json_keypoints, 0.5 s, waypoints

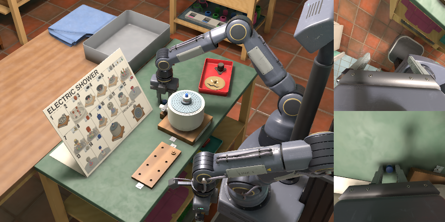R 557 -75 14, 0 0 -100, -95 -31 0, 35. L 130 370 113, 0 0 -100, 42 -91 0, 110. Base. Camera -177 1031 1277, 39 -59 -71, -84 -55 0
{"right": {"points": [556.9, -74.6, 134.4, 582.9, -66.4, 14.4, 530.8, -83.2, 14.4]}, "left": {"points": [130.0, 370.3, 232.5, 157.1, 311.2, 112.6, 102.4, 429.2, 112.5]}, "base": [0.0, 0.0, 0.000]}

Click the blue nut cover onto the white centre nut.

{"right": {"points": [556.9, -74.6, 140.4, 566.3, -71.5, 20.4, 547.4, -78.0, 20.4]}, "left": {"points": [129.5, 370.3, 232.6, 156.7, 311.2, 112.7, 102.0, 429.1, 112.6]}, "base": [0.1, 0.1, 0.001]}
